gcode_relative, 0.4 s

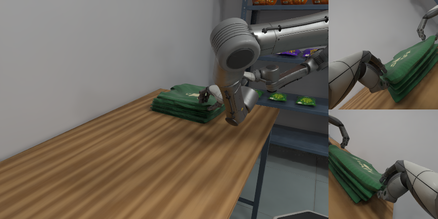R 595 -182 93, 58 27 -77, 70 33 64, 26, tips 15 29 134, 25 72 136, 6 72 135, -11 73 131. L 597 99 95, 57 -29 -77, -69 34 -64, 25, tips 15 -30 134, 25 -71 136, 7 -71 136, -11 -72 132. Base. Camera 215 1099 475, 48 -80 -36, -86 -52 0

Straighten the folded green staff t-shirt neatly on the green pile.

T1 G91 G1 X2.7 Y-7.2 Z9.0 A-0.5 B2.0 C-1.2 S32.4
T1 M100 (thumb) -0.2 -0.6 0.0
T1 M100 (index) 0.0 0.5 0.0
T1 M100 (middle) 0.0 0.6 0.0
T1 M100 (ring) 0.0 0.7 0.0
T2 G91 G1 X1.1 Y8.2 Z8.1 A1.1 B2.4 C1.3 S33.0
T2 M100 (thumb) -0.2 1.5 0.0
T2 M100 (index) 0.0 -1.6 0.0
T2 M100 (middle) 0.0 -1.6 0.0
T2 M100 (ring) 0.0 -1.6 0.0
